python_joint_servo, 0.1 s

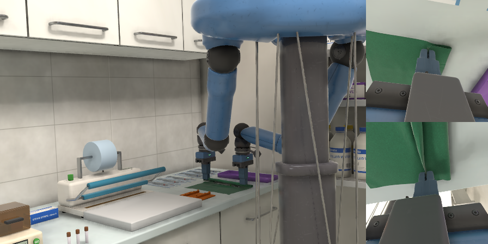R joints -40 22 80 0 -102 -6, 455 98 31, 0 0 -100, 72 -69 0, 2. L joints 4 27 71 0 -98 42, 599 251 32, 1 0 -100, 71 -70 0, 2. Torso joints 764. Base. Camera -1376 399 418, 100 -2 -6, -3 -100 -4
right.servo_j([-0.694, 0.384, 1.393, 0.002, -1.777, -0.108])
right.gripper.move(0.002)
left.servo_j([0.066, 0.479, 1.246, -0.003, -1.718, 0.729])
left.gripper.move(0.002)
torso.move(0.764)
base.move(0.000, 0.000, 0.000)

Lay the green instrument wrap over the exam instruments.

right.servo_j([-0.714, 0.379, 1.372, 0.003, -1.751, -0.088])
right.gripper.move(0.001)
left.servo_j([0.080, 0.457, 1.254, -0.004, -1.705, 0.715])
left.gripper.move(0.000)
